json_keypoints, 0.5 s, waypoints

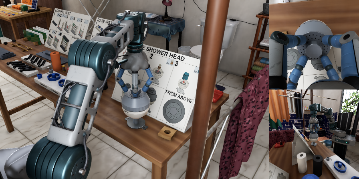R 446 -237 958, 0 1 -100, 98 20 0, 54, tips 0 -37 157, 37 0 157, 0 37 157, -36 0 157. Base. Camera -381 -410 1446, 84 18 -51, 20 -98 -2
{"arm": {"points": [446.0, -237.9, 1077.5, 409.6, -244.4, 957.5, 482.5, -229.7, 957.6], "thumb": [0.0, -36.6, 157.5], "index": [36.7, 0.0, 157.2], "middle": [0.0, 36.8, 157.4], "ring": [-36.5, 0.0, 157.4]}, "base": [0.0, 0.0, 0.000]}

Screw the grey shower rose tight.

{"arm": {"points": [445.9, -238.1, 1077.5, 435.9, -273.4, 957.4, 456.5, -202.1, 957.7], "thumb": [0.0, -37.2, 157.5], "index": [36.4, 0.0, 157.2], "middle": [0.0, 36.6, 157.3], "ring": [-37.0, 0.0, 157.4]}}
